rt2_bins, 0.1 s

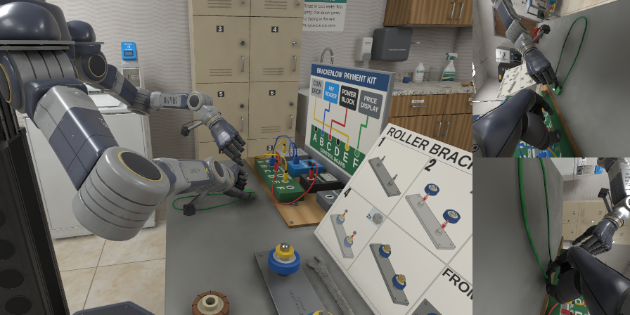R 505 -73 15, 76 9 -65, -7 100 6, 2, tips 7 34 123, 19 59 125, 6 44 70, -10 40 61, -21 39 55. L 522 72 70, 62 -9 -78, 14 99 0, 19, tips 15 -23 125, 15 -70 125, 7 -44 74, -10 -41 66, -22 -39 60. Base. Camera 264 -822 426, 25 90 -35, 96 -27 0

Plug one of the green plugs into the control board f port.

0 128 128 128 128 128 128 255 128 128 128 128 128 128 128 128 127 128 128 128 128 128 128 128 128 128 128 128 128 205 128 128 128 128 128 128 128 128 128 128 128 128 128 128 128 128 128 128
